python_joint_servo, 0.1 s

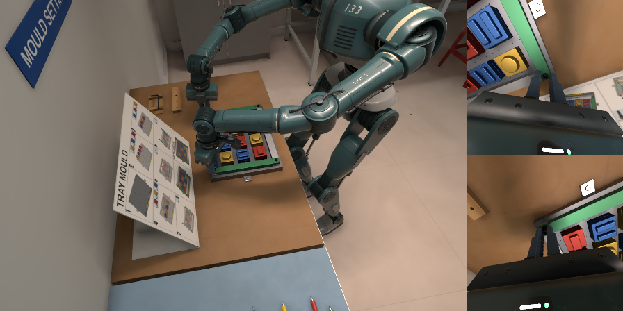R joints 65 29 -73 78 -112 89 164, 529 -161 53, 0 0 -100, -88 47 0, 8. L joints 74 10 -82 45 -104 83 163, 602 110 54, -1 -1 -100, 78 63 -1, 18. Torso joints 430. Base. Camera 750 720 832, -22 -61 -76, -91 41 -6
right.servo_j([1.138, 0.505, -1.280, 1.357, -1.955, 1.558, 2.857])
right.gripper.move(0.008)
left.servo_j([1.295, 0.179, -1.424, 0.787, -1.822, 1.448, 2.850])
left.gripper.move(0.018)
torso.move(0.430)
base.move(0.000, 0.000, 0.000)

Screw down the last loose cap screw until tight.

right.servo_j([1.137, 0.507, -1.279, 1.357, -1.955, 1.558, 2.855])
right.gripper.move(0.000)
left.servo_j([1.294, 0.178, -1.425, 0.786, -1.823, 1.446, 2.851])
